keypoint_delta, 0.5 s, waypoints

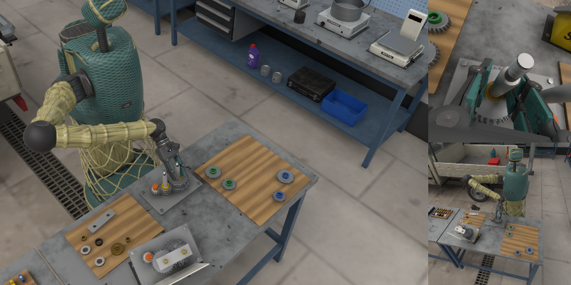R -94 1358 1096, 46 71 -54, -76 0 -65, 32. Base. Camera 1455, 3 72 69, 100 -5 0

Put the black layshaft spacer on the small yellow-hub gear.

R497497503510501509490501492 B500500500
